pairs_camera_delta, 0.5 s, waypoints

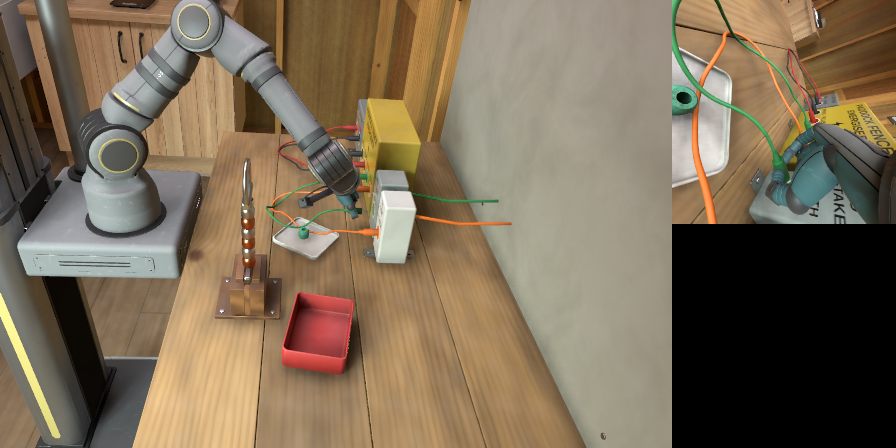R 42 -25 1066, 37 74 57, -6 -59 80, 4, tips 15 26 91, 15 48 92, 6 38 53. Base. Camera 644, 8 -81 -58

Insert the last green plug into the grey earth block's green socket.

position x=+13 y=-5 z=-2 rotation rx=+0.1 ry=+0.8 rz=-1.9 grip=-4 thumb thumb_x=+1 thumb_y=+5 thumb_z=-2 index index_x=+1 index_y=-5 index_z=-3 middle middle_x=+0 middle_y=-1 middle_z=+1 | base forward=+0 left=+0 turn_left=+0.0
